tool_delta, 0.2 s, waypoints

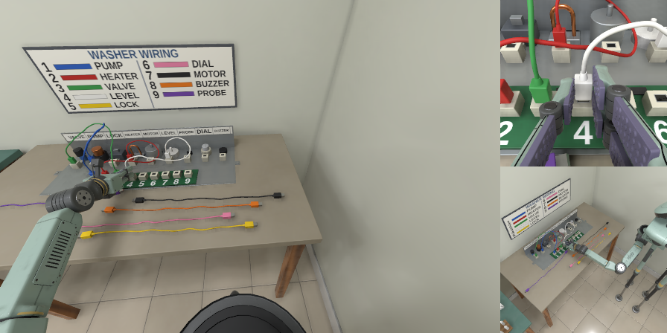R -479 494 518, -7 43 90, 100 0 8, 17. Base. Head -5 42. Camera 555, 0 67 74, 100 0 0

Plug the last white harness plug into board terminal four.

R481501508500495499483 B500500500 E499500
